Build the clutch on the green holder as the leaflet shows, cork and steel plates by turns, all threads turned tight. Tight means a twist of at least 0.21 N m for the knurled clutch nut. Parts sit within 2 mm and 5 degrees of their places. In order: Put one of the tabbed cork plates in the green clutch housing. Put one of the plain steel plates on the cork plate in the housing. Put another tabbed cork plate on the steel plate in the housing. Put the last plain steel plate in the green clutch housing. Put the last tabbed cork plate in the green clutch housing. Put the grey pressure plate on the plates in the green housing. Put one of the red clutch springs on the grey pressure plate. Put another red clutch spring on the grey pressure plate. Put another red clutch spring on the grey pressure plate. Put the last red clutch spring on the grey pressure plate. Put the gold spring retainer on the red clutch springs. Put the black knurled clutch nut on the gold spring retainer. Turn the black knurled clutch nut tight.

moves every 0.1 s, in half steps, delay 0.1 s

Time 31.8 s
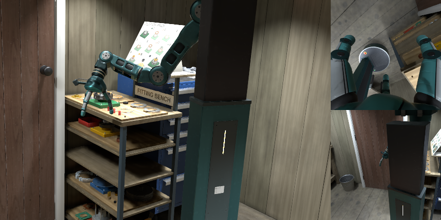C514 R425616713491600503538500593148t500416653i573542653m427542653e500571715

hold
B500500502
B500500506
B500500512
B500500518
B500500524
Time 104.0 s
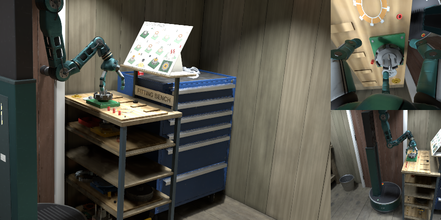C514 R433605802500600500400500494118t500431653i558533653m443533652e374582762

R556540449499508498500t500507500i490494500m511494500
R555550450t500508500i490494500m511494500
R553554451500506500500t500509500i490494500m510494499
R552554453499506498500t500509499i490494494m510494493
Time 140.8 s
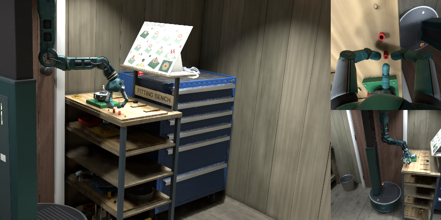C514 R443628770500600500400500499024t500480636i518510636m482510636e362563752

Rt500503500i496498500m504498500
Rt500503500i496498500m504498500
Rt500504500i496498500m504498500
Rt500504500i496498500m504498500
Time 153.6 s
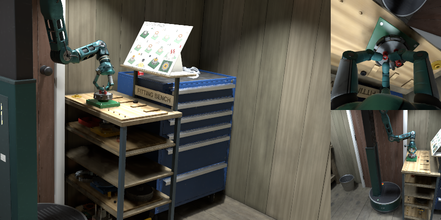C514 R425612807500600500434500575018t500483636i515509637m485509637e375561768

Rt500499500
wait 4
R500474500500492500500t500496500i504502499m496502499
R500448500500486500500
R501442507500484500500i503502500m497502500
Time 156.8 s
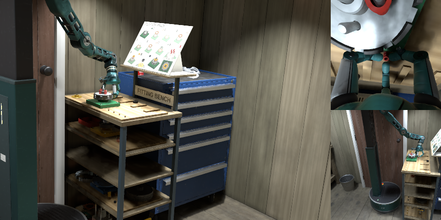C514 R431629834499600500459500591015t500484636i514508636m487508637e392544799

Rt500504500i496498500m505497500
Rt500504500i496498500m505497500
Rt500499500i499500500m501499499
Rt500501498i497498497m503498497
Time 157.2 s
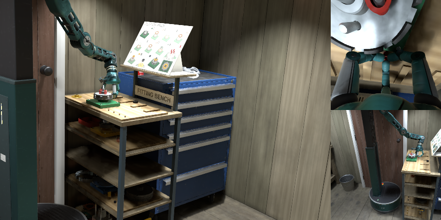C514 R431629834500600500459500591008t500488637i511506637m490506638e392544798

Rt500503497i495497495m505497495
Ri495497496
hold
R500496500t500504498i494497496m506497496
R500470497500496500500t500504497i493496495m507496495
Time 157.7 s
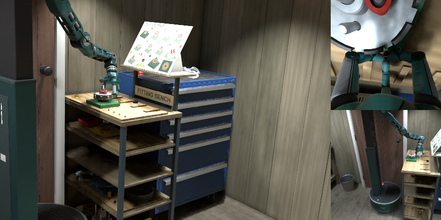C514 R431629834500600500459500591008t500487636i511506636m490506637e392544798

R499444496500488500500t500505497
R497436487500468500500
R494442478500450500500
R492452473499440498500
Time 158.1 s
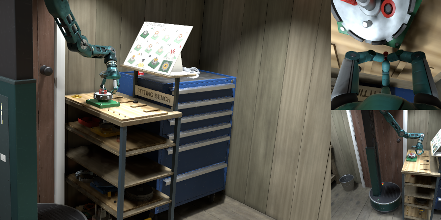C514 R431621833500600500453500589008t500487636i511506636m490506637e388549792

R492458473499436498500
R493462474500434500500
R493466474500434500500
R495470473500434500500
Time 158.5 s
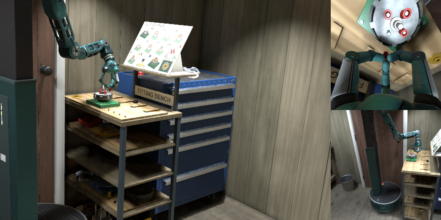C514 R429611827500600500417500556008t500487636i511506636m490506637e381556781

R495474473500434500500
R495478473500434500500
R493480474500434500500
R493484474500436500500
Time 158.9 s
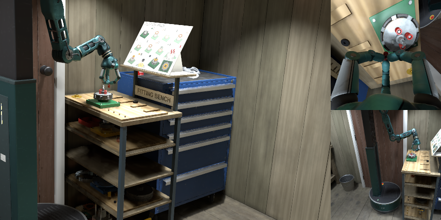C514 R428605822500600500401500513008t500487636i511506636m490506637e375560770

R493488474502438499500
R493492477502442499500
R494494481500450500500
R495502485500464500500
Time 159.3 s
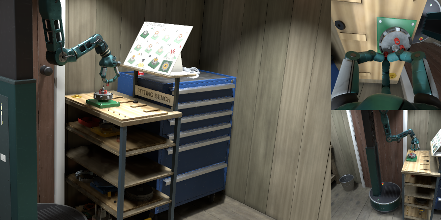C514 R427602817500600500405500469007t500487636i511506636m490506637e370562761

R499510490500476500500
R500512494500488500500
R500508497
hold
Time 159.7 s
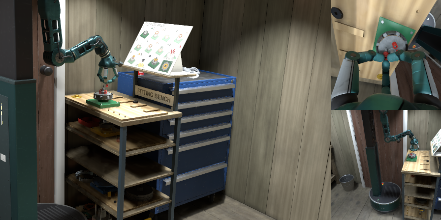C514 R426603814500600500413500451007t500487636i511506636m490506637e368563758

hold
hold
R498516501
R498530501
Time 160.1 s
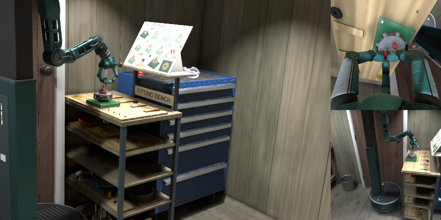C514 R426604814500600500413500451007t500487636i511506636m490506637e368563758

R498538501
R500534500
R500524500
R500512500
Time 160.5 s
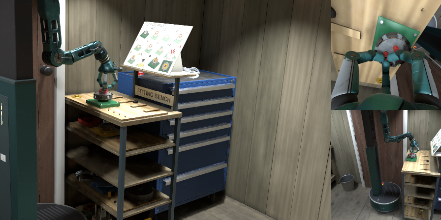C514 R426611815500600500413500451007t500487636i511506636m490506637e367563757

hold
hold
hold
Rt500503499i497498498m503498498
R500498500t500499500i499500500m501500500
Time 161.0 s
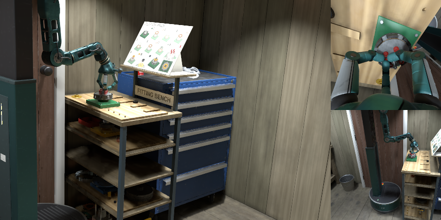C514 R426612815500600500413500451007t500487636i511506636m490506637e367563756

Ri501501500m499501500
Rt500498500i502501500m498501500
Rt500497500i503502500m497502500
Rt500497500i503502500m497502500
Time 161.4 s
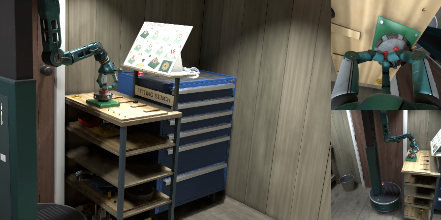C514 R426612815500600500413500451010t500486636i512507636m489506637e367563756

Rt500497500i504502500m495503500
hold
hold
Rt500499500
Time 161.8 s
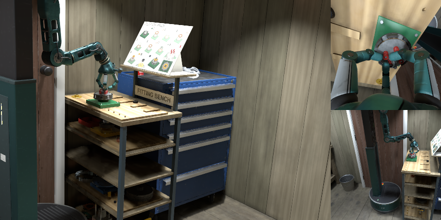C514 R426612815500600500413500451019t500482636i516509637m485509637e367563756

hold
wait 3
R500476500t500494500i504503500m495503500
R498454501t500489501i509505500m491505500
R494448505500496500500
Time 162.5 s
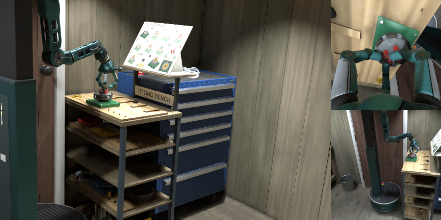C514 R426609815500600500413501451026t500478637i518511637m482511637e367563757

R484462512498492501500t500495500
R466482525498486501500
R448504540500478500500
R431526552500472500500
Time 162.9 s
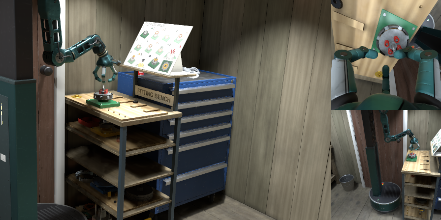C514 R421602818500600500417500444041t500471637i525514637m475514637e368563758

R422540557500468500500
R419546560501468502500
R421546561501468502500
R421546561501466502500
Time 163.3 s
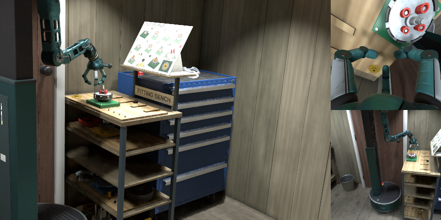C514 R405610830500600500431500427041t500471637i525515637m475514637e366563758

R421546561501466502500
R422546560501468502500
R424544558501468502500
R431540552501472502500
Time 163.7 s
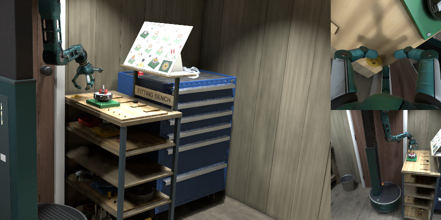C514 R389620843500600499450499413041t500471637i525515637m475514637e366562762

R442532545501476502500
R456524535501482502500
R468518525501486502500
R482510513503492500500
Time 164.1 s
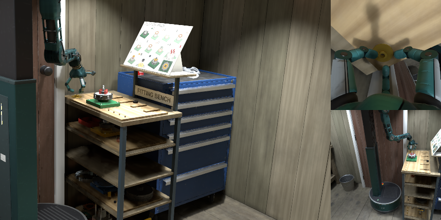C514 R378626851500600499465499406041t500471637i525515637m475514637e365561769

R491504505
hold
hold
hold
R503516500t500506500i495497500m505497500
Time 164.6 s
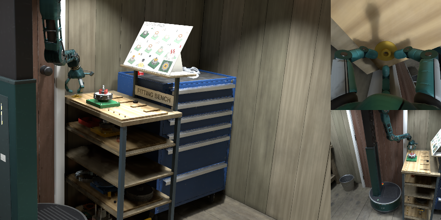C514 R376627852500600500467500406041t500471637i525515637m475514637e365561770

R504530502
R504530502t500505500m505497500
R501518502t500503500i495497500m505497500
R500510500t500503500i495497500m505497500
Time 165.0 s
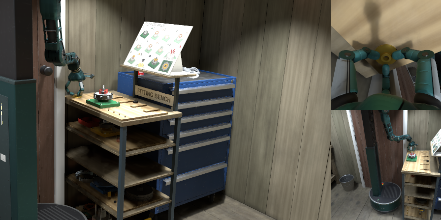C514 R377632853500600500467500406030t500477637i521512637m480512637e365561771

Rt500503500m505497500
Rt500504500i499500500m501500500
Rt500504499
Rt500500499i498499499m502499499
